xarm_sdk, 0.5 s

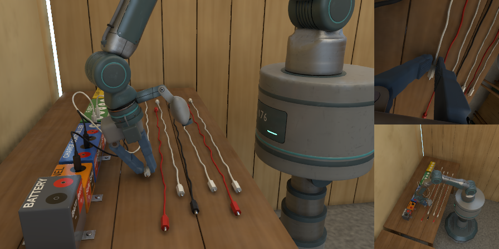R 527 66 804, -32 -10 -94, -94 18 30, 11. Base. Camera 669 762 1160, -31 -89 -34, -95 33 0
arm.set_servo_cartesian([526.6, 65.9, 803.8, 162.5, -8.5, -98.4])
arm.set_gripper_position(105)
base.move(0.0, 0.0, 0.0)

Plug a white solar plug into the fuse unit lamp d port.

arm.set_servo_cartesian([515.5, 17.6, 886.9, 143.9, 1.0, -123.5])
arm.set_gripper_position(0)
base.move(-0.2, 0.0, 0.0)
